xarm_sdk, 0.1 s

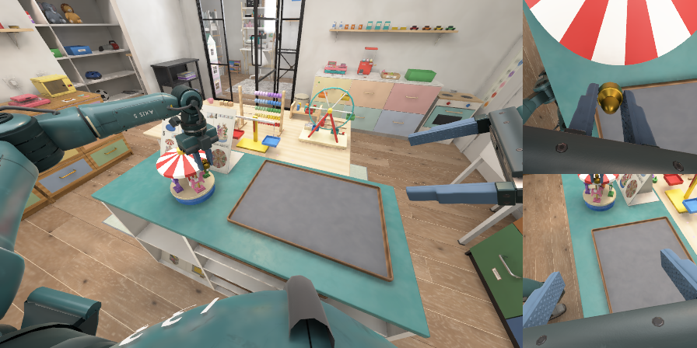R 364 -178 398, 35 73 -58, 94 -29 20, 110. L 530 288 201, 1 -1 -100, 85 -52 1, 26. Base. Camera 112 16 559, 74 14 -66, 19 -98 0
right.set_servo_cartesian([364.4, -178.5, 398.5, 161.2, -51.9, 87.6])
right.set_gripper_position(850)
left.set_servo_cartesian([530.0, 287.7, 201.4, 179.3, 0.6, 58.4])
left.set_gripper_position(204)
base.move(0.0, 0.0, 0.0)

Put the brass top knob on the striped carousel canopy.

right.set_servo_cartesian([364.3, -178.4, 398.5, 161.2, -51.9, 87.6])
left.set_servo_cartesian([541.4, 313.3, 221.4, 179.3, 0.6, 67.4])
left.set_gripper_position(113)
